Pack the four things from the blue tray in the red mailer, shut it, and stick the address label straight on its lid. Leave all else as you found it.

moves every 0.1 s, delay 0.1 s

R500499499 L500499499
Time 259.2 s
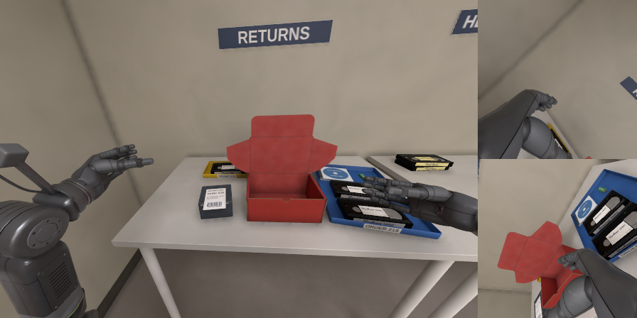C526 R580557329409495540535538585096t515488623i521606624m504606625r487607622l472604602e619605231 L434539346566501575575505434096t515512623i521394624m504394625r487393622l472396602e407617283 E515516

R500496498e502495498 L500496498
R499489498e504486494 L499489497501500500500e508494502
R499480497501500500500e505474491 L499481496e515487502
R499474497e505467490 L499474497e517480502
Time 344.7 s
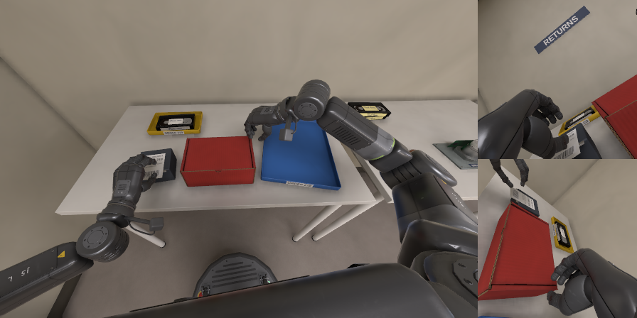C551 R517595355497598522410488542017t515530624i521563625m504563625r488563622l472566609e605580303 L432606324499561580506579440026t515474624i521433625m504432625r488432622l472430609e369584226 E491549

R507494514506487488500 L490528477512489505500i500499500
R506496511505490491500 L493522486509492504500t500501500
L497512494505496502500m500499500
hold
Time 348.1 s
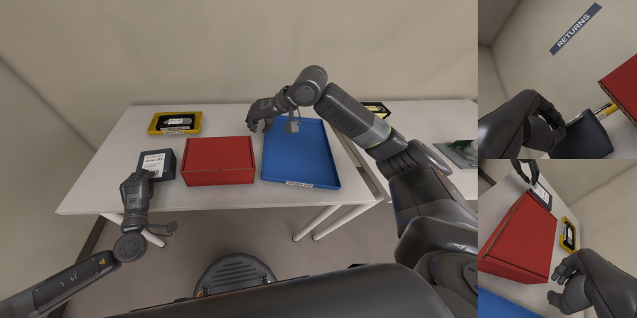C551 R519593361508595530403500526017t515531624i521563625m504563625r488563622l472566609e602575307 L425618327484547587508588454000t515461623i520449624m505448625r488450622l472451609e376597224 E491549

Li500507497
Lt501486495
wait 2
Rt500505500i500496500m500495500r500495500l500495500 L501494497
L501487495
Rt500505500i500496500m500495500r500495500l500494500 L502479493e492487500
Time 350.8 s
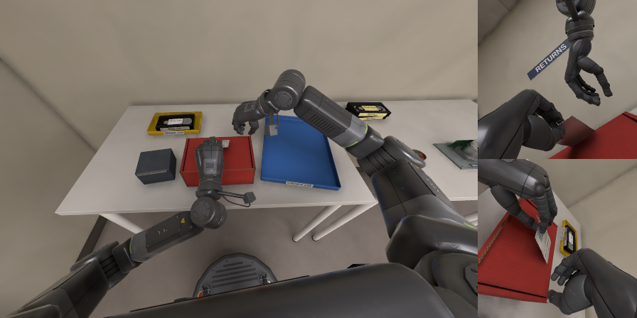C551 R506596360508595529403500526016t515532624i521563626m504562625r487563622l473563609e593577312 L484598342495547588502588453000t515460623i521449625m504449625r488454620l472451609e416621261 E491549

R472504498 L500516490
R474504499 L500515491
R478503498 L500512493
R487501499 L499507496
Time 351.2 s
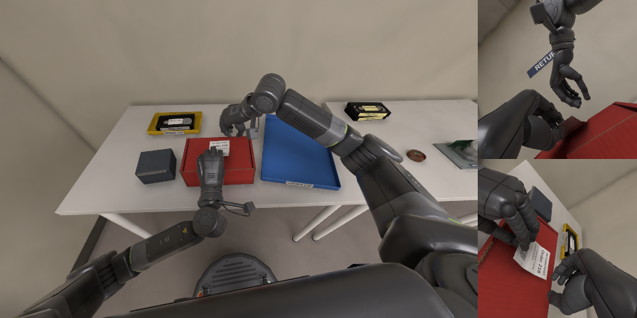C551 R496598360508595529403500526016t515531624i521563626m504562625r487563622l473565609e584579316 L484604339495547588503588453000t515460623i521449624m504449625r488454620l472451609e415623256 E491549

R495500499 L500502498
hold
hold
R492503499 L499499499500502500500
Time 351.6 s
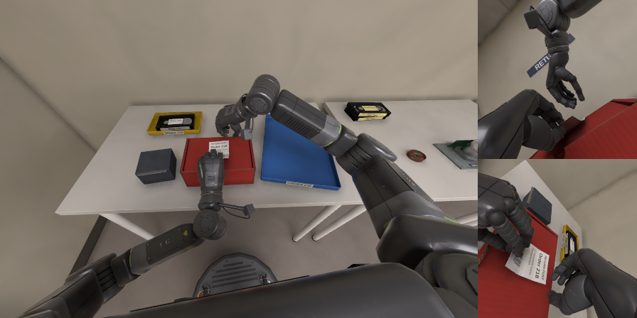C551 R493599360508595529403500526016t515531624i521563626m504562625r487563622l473565609e581579317 L484606338495547588502588453000t515460623i521449625m504450625r488453621l472451609e415623255 E491549

R484508498 L498499499500503500500
R477511498
R476512498
R481512498
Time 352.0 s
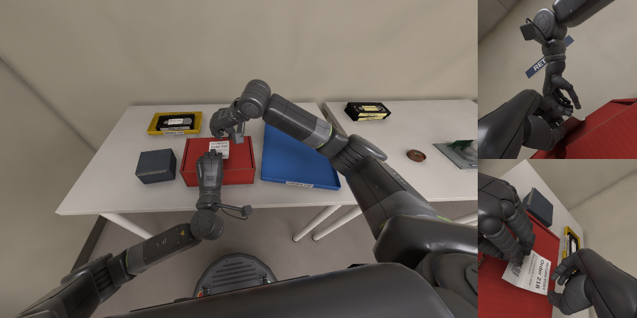C551 R487602360508595529403500526016t515531624i521563626m504562625r487563622l473565609e577580317 L484606338497547588501588453000t515460623i521449625m504450625r488453621l472451609e413623254 E491549

R488512499
R494512499
R498511499
R500507499 Li499507498r500502499
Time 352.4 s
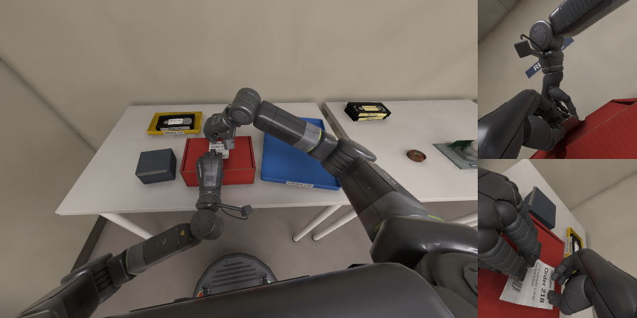C551 R483607359508595529403500526016t515531624i521563626m504562625r487563622l473565609e573583318 L484606338497547588501588453000t515460623i521449625m504450625r488453621l472451609e413623254 E491549

R501502499
R501495497i500501500
R501489493e502492503 Lt500488496i500508497m501505498
R501488485
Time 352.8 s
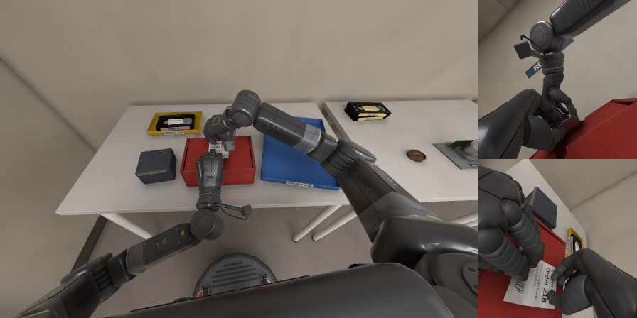C551 R483607359508595529403500526016t515531624i521563625m504562625r487563622l473565609e573584317 L484606338497547588501588453000t515460623i521449625m504450625r488454620l472451609e413623254 E491549

R502493479
R502502481 L500499500
R501507487 L500499501
R500511494 L500499502
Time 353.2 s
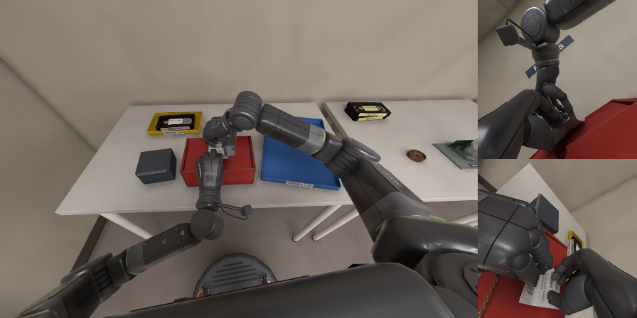C551 R483606352508595530403500526016t515531624i521563625m504562625r487563622l473565609e575583317 L484606338497547588501588453000t515460624i522449625m505450625r488454620l472451609e413623255 E491549

R500510498 L500499502t500490496i499506498m500504498
R500507499 L500500502t500497499i500502499m500501499r500501500
Lt500501500i500499500m500499500r500500499
Rt501500500 L499499500t500501500i500498500m500498500r500499499l500498500
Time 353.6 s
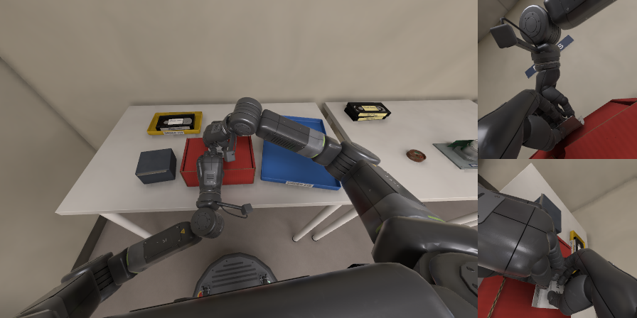C551 R483608352507595530403499526016t514531624i521562625m504562625r487563622l473565609e575585316 L484606339497547588501588453000t516462624i522449625m504450625r487453621l472451609e413623255 E491549

Lt500501500i500497500m500497501r500499499l500497500
Lt499501499i500497500m500497500r500498500l500496500
Ri500502501 Lt498505499i500493500m500492500r499492501l500494500
Lt498509500i500491501m500489500r500487501l500488500
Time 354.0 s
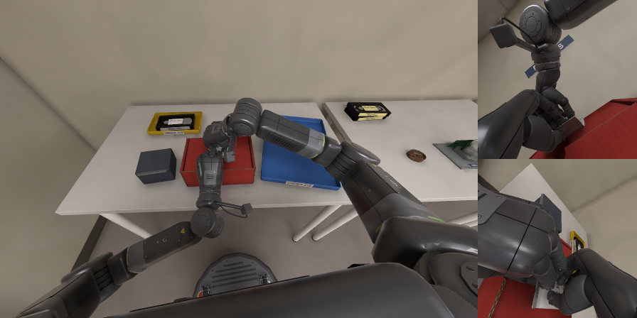C551 R483608351507595530403499526016t515531624i521562625m504562625r487563622l473565609e575585316 L484606339497547588501588453003t517465624i522446625m504447625r487451620l473448609e413623255 E491549

Lt498509500i500492500m500491500r500488501l500491500
Lt497507500l500493500
Lt497505500r500497500l500496500
Ri501503501 Ll500497500
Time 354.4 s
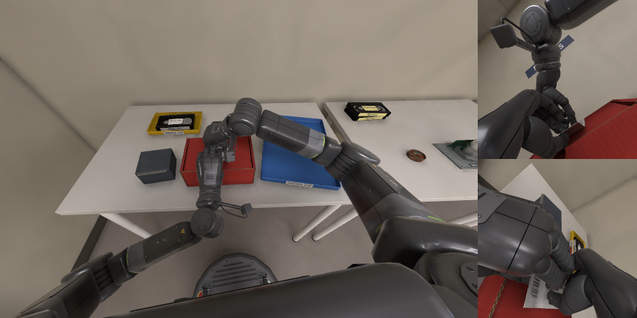C551 R483608351507595530403499526016t515531624i521562625m504562625r487563622l473565609e575585316 L483606339497547588501588453021t516474624i522437625m504437625r487437622l472437609e413623255 E491549

L499500500501500499500t497502500
L498500500501500492500e498499498
L496500499501500485500t497501500
L495500499501500481500
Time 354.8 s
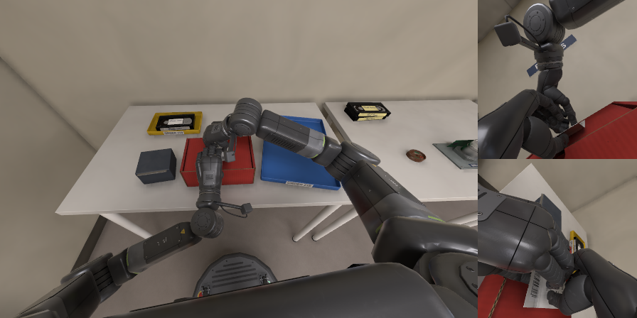C551 R483608352507595530403499526016t515531624i521562625m504562625r487563622l473565609e575585316 L483606339501547589507588454022t515474624i522437625m504437625r487437621l472435609e413623255 E491549

R500504500i501503501 L495500498501500480500t497500500
L495500497501500480500t497499500
Ri501504501 L496500495501500482500t497499501
Ri500504501 L497499490501500487500e499503491
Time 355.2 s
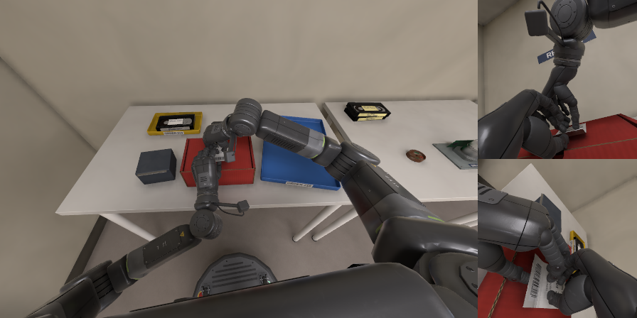C551 R483608352507595530403499526016t515531624i521562625m504562625r487563622l473565609e575585316 L482606339513544589531584455022t515474624i522437625m504437625r487437621l472435609e414624251 E491549

L499498486501500492500t497498500
L500497481
R501504501i500505501 L501498481t501498499
L501499482t502497500
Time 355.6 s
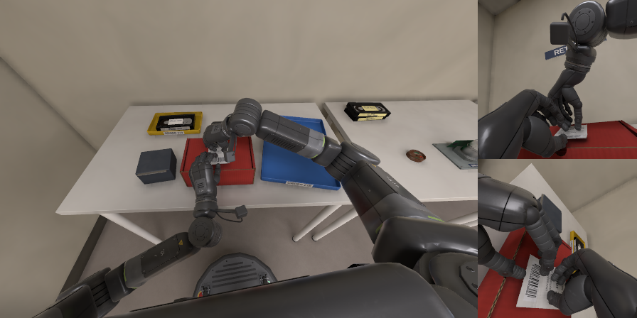C551 R483608352507595530403499526016t515531624i521562625m504562625r487563622l473565609e575585317 L482605333517541590539581456020t513472625i522437625m504437625r487437621l472435609e414625247 E491549

L501499485
Ri501505502 L501499491
Ri501506502 L500499497
Lt501500500
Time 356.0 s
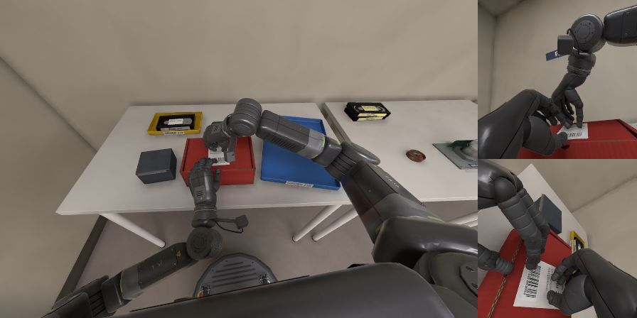C551 R483608352507595530403499526016t515531624i521562625m504562625r487563622l473565609e575585317 L482605328517541590539581456018t514469625i522437625m504437625r487437621l472435609e413626243 E491549

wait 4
L500500502
Ri500507502
hold
hold
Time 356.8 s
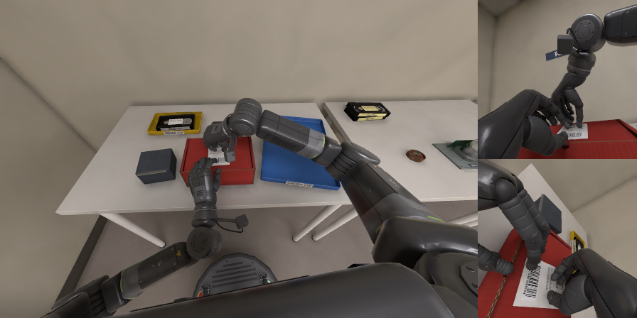C551 R483608352507595530403499526016t515531624i521562626m504562625r487563622l473565609e575585317 L482605329517541590538581456018t515470625i522437625m504437625r487437621l472435609e413626244 E491549

hold
R500499502 L489495500499502501500
R500494501 L477489500497504503500e469485501
R499491498 L465484502496507506500
R499490493i500498499 L459483505495509509500t500503500i499497500m500497500r500497500l500497500
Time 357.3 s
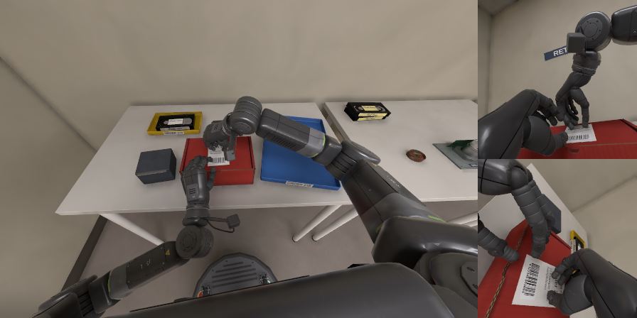C551 R483607351508595529403500526020t515531624i521568627m504562625r487563622l473565609e575584317 L477603328519544588535581452018t515470625i522437625m504437625r487437621l472435609e408624243 E491549

R500492488i500495498 L454485509494511511500t500508500i499491500m500492500r500491500l500491500
R501495485 L452487512493512513500t500508500e435439496
R501498483i500497499 L451488514493513513500e439429491
R501500482 L451488515493513513500t500501500i500499500m500499500r500499500l500499500e447425486
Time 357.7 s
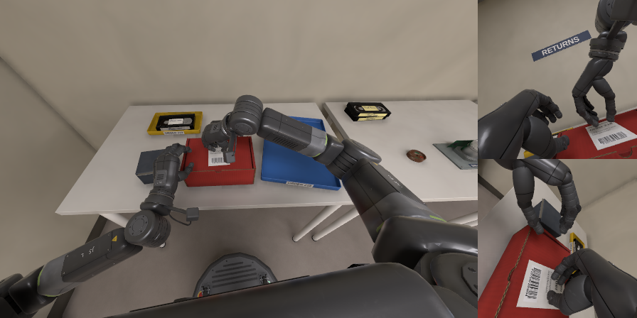C551 R483604347508595530403500526017t515531624i521564625m504562625r487563622l473565609e576583317 L459598332524554580514580442033t515477625i521429625m504430625r487429621l472427609e385606242 E491549

R501502485i500499500 L449488515493512513500t500505500i500495500m500495500r500495500l500495500
R502504489 L447489514492512514500t500511500i500490500m500489500r500489500l500490500
R501505493 L447488513493512513500t500516500i500485500m500484500r500485500l500485500
R501506495 L449489513493512512500i500488500r500488500l501491500
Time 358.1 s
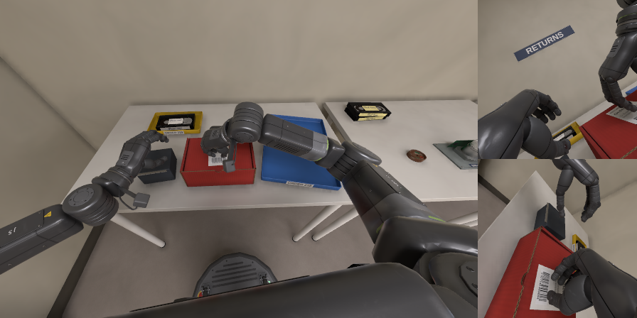C551 R483606342508595530403500526017t515531624i521563625m504562625r487563622l473565609e576585316 L439594338526567570489574434048t515484625i521421625m504421625r487421622l472418610e368577235 E491549

R501508497 L458491510494509509500
R502508499 L470492507496507506500l500499500
R502505500 L486495503
L496497501
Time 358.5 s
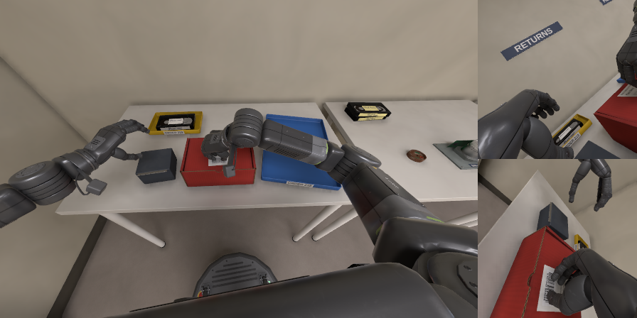C551 R483608341508595530403500526017t515531624i521562625m504562625r487563622l473565609e577586315 L423591341526574562473567431067t515494625i521412625m504412625r487412622l473412609e364562229 E491549

L501500500500500501500
Ll500499500
hold
hold
hold
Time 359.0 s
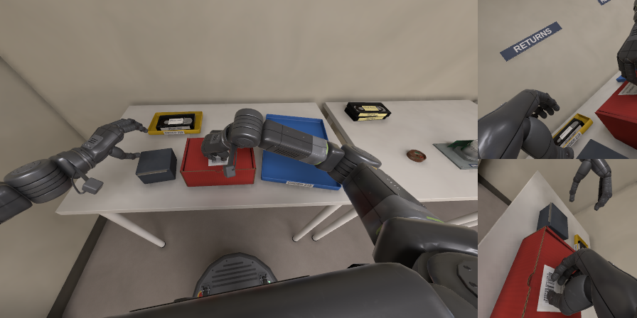C551 R483608341507595530403500526017t515531624i521562625m504562625r487563622l473565609e577586315 L422591342525574562472567431067t515494625i521412625m504412625r487412622l472410609e364560229 E491549

hold
L503498499
Ri500501501
hold
hold
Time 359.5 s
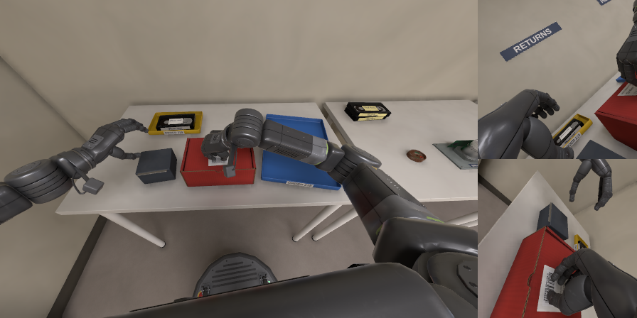C551 R483608341507595530403499526017t515531624i521562626m504562625r487563622l473565609e577586315 L423591341525574562472567431067t515494625i521412625m504412625r487412622l472410609e364560229 E491549

hold
R502492500
R503481500
R506472501500502501500
R513471501500504502500t500497500i500502499m500503500r500503500l500503500
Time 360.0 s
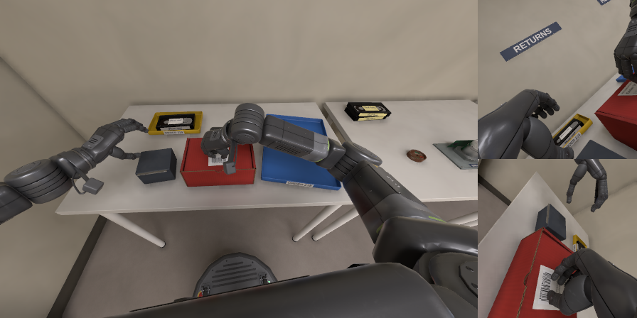C551 R484604341508595529403500526017t515531624i521563626m504562625r487563622l473565609e577585316 L423591341525574562472567431067t515494625i521412625m504412625r487412622l472410609e364560229 E491549

R528477502501508505500t500492500i500508499m500509500r500509500l500508500
R542483503502511508500t500487500i500513499m500514500r500511500l500512500
R551488503502513510500t500483500i500517500m500517500r500512500l500516500
R553490503502514510500t500482500i500517500m500517500r500514500l500518499
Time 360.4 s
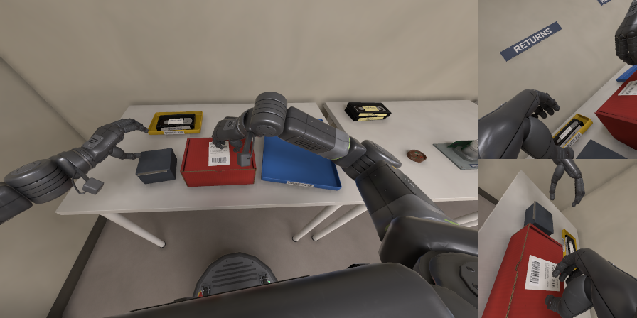C551 R496596342504595530407492537037t515521624i521573625m504574625r487573622l472575610e585582314 L423591341525574562472567431067t515494625i521412625m504412625r487412622l472410609e364560229 E491549

R553491503502514510500t500482500i500517500m500517500r500516500l500516498
R552491504502514510500t500482500i500517500m500517500r500518500l500514496
R552491504501514510500t500483499i500515500m500516500r500519500l500512495
R550491503501513510500t500489499r500514499e547484457
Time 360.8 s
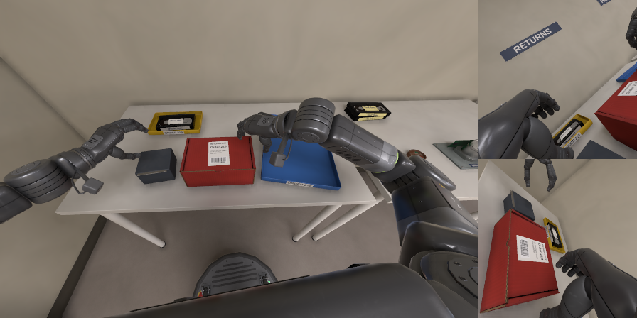C551 R518592344495594533420476555088t515495624i521599625m504598625r487597622l472598606e610581297 L423591341525574562472567431067t515494625i521412625m504412625r487412622l472410609e363560229 E491549

R541493502501511508500i500505499e537483463
R528495502501508505500i500501500e525486474
R514498502i500501500
R505498501
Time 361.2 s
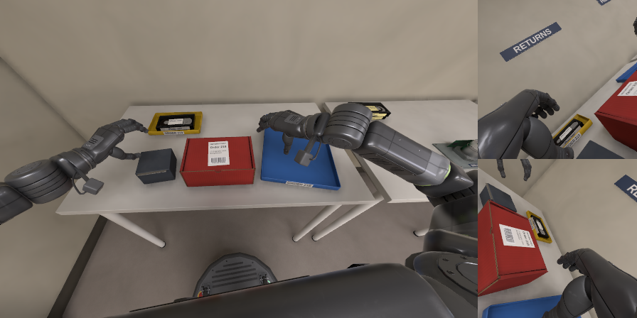C551 R530590345491593535429470564096t515490624i521604625m504603625r487604621l472602604e620577287 L423591341525574562472567431067t515494625i521412625m504412625r487412622l472410609e363561229 E491549

R500500500500500500500
R500500500
hold
hold
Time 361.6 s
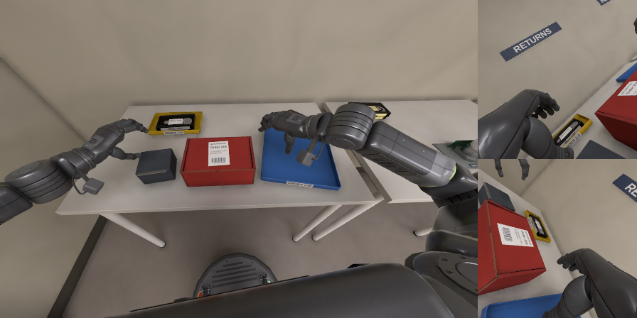C551 R530590344491593535429469564096t515490624i521603625m504603625r487604621l472602604e622576285 L423591341525574562472567431067t515494625i521412625m504412625r487412622l472410609e363561229 E491549

hold
hold
hold
hold
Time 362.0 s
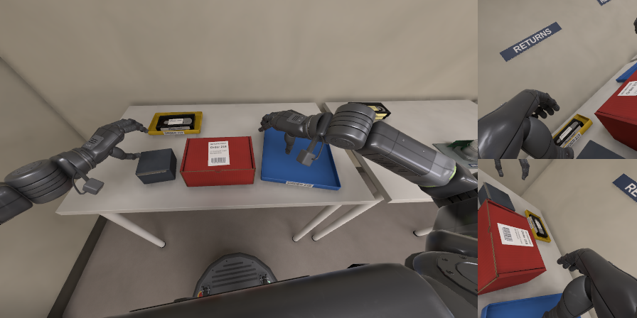C551 R530590344491593535429469564096t515490624i521603625m504603625r487604621l472602604e622576286 L423591341525574562472567431067t515494625i521412625m504412625r487412622l472410609e363561229 E491549

hold
hold
hold
hold
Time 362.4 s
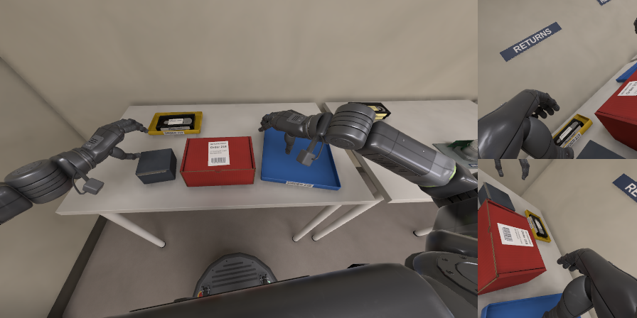C551 R530590344491593535429469564096t515490624i521603625m504603625r487604621l472602604e622576286 L423591341525574562472567431067t515494625i521412625m504412625r487412622l472410609e363561229 E491549

done
